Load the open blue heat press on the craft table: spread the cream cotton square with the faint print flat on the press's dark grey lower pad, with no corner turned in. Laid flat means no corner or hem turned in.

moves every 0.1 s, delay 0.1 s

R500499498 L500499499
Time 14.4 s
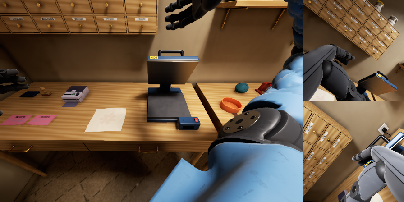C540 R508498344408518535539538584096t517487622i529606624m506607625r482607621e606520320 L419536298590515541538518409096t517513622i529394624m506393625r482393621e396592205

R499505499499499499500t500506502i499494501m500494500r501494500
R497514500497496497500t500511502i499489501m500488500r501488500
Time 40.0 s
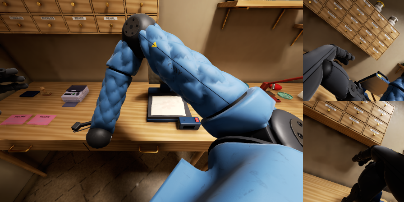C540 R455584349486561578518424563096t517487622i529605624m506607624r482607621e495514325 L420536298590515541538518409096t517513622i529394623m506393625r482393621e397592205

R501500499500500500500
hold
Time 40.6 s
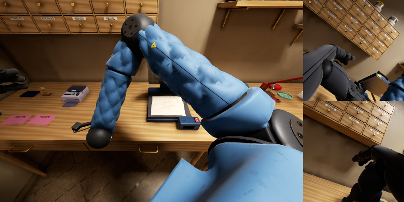C540 R455584349486561578518424563096t517487622i529605624m506607624r482607621e494514324 L420536298590515541538518409096t517513622i529394623m506393625r482393621e397592205

hold
hold
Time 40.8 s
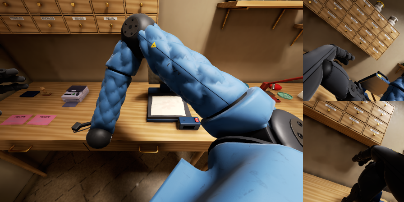C540 R455584349486561578518424563096t517487622i529605624m506607624r482607621e494514324 L420536298590515541538518409096t517513622i529394623m506393625r482393621e397592205

hold
hold
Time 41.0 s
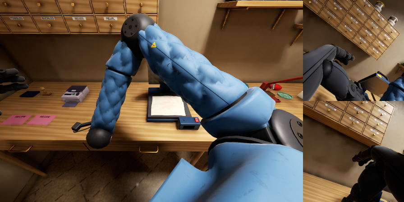C540 R455584349486561578518424563096t517487622i529605624m506607624r482607621e494514324 L420536298590515541538518409096t517513622i529394623m506393625r482393621e397592205

hold
hold
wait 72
done
